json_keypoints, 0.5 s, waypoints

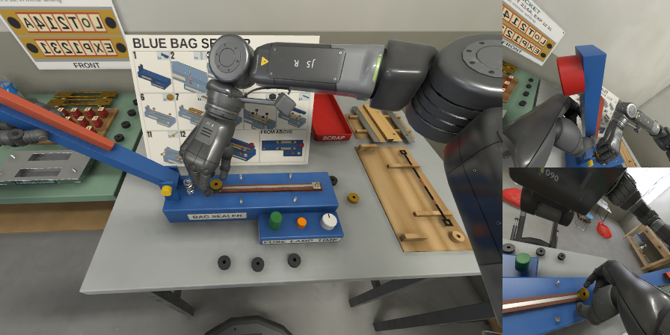R 426 44 87, 0 1 -100, -81 58 0, 18, tips 15 24 124, 15 70 125, 6 44 74, -10 40 66, -21 39 59. L 432 270 242, -3 -99 -17, -100 3 0, 16, tips 15 -25 124, 15 -66 126, 6 -45 62, -10 -43 55, -22 -41 51. Base. Head -4 40. Camera 167 -3 446, 63 -6 -77, -7 -100 2
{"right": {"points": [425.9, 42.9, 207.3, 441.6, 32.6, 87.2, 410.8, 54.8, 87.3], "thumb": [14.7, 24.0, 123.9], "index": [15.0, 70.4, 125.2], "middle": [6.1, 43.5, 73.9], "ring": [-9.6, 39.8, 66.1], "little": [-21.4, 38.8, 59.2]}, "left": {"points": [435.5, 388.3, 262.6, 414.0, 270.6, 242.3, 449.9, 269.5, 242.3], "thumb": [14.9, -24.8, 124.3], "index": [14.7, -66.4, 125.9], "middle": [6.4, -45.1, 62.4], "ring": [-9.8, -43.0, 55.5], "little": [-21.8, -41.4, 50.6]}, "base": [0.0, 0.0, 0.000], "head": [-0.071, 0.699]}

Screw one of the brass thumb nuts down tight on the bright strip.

{"right": {"points": [424.9, 44.4, 207.1, 444.5, 46.9, 87.2, 406.8, 41.7, 87.0], "thumb": [14.8, 23.7, 123.9], "index": [14.5, 70.2, 125.1], "middle": [5.9, 44.0, 73.6], "ring": [-9.6, 39.7, 66.2], "little": [-21.1, 38.5, 59.0]}, "left": {"points": [435.6, 388.2, 263.2, 421.4, 270.3, 242.9, 442.5, 269.6, 242.9], "thumb": [17.5, -39.7, 120.5], "index": [16.8, -50.8, 121.6], "middle": [6.4, -45.2, 62.3], "ring": [-9.9, -43.2, 55.1], "little": [-21.4, -41.4, 50.6]}, "base": [0.1, -0.1, 0.000]}
